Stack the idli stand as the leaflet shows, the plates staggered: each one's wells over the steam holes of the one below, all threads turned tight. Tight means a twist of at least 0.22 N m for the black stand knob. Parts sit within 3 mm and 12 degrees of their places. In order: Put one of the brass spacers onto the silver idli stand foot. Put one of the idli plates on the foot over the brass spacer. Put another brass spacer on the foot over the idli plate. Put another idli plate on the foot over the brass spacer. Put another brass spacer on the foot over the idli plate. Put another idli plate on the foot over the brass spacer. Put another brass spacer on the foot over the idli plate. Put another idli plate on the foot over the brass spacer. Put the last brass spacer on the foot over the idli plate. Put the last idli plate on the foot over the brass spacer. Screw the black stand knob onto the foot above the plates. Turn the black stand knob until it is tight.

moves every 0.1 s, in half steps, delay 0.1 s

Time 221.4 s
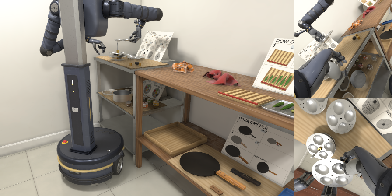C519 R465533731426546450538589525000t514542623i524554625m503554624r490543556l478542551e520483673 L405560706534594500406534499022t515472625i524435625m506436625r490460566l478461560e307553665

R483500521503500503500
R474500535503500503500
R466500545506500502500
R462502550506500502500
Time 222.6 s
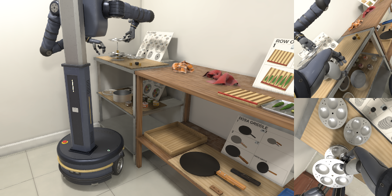C519 R449534753424547454534588533000t513543623i522554625m503554624r490543556l478542551e505486690 L405560706534594500406534499022t515472625i524435625m506436625r490460566l478461560e307553665

hold
hold
L497500520500494500500t500496499i499501500m500502499
R500500500499498502500 L494498545500488500500t501490497i499504499m500505498r500500498l500500498
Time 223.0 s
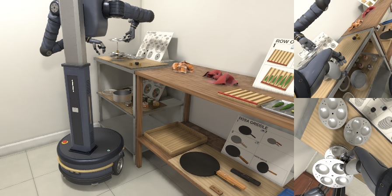C519 R449534753424547455534588533000t513543623i522554625m503554624r490543556l478542551e505486690 L405560706534594500406534499021t515472625i524435625m506436625r490460566l478461560e307553665

R500500500499500502500 L491496574501482498500t500496499i499501500m500502500r500501500l501500500
Rt503534481m502486493 L490496599501476498500t501492498i499504499m500504499r500500498l501500498e519506533
L492496615501472498500t501488496i499507498m500506498r500500497l501500497e530508539
L496498623501470498500t500502501i501500500m500500501r500500501l500500501e536506546
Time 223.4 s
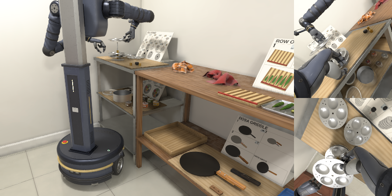C519 R449534753424546455534588533000t513542623i522554625m501554624r490543556l478542551e505486690 L403559725535594506408535484009t516463623i523439625m506440624r490460564l479461558e309553670

R501506498498502499500t503534480m504485492 L501498625501468498500t499509503m500496502l500500502e544506547
R501514498494504498500 L508498625501466496500i501496502r500500502l500500502
R500520500 L518500625503466497500r500500501l500500501
R500522500m502486492 L528504622503466499500m500499500
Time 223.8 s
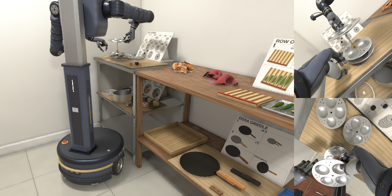C519 R449536753423546455535588530000t513542623i522553625m504554625r490543556l478542551e505486690 L404559753535593514415537463016t515468625i524438625m506438625r490460566l479461559e319554681

R500522500e497506503 L536506619503466499500
R500524500m500487493e497504501 L545506616504466500500e573490554
R500534500504500495500 L556508611504466500500e553474568
R499546497505500491500t506534480i497483490 L563510608503466497500e539460577
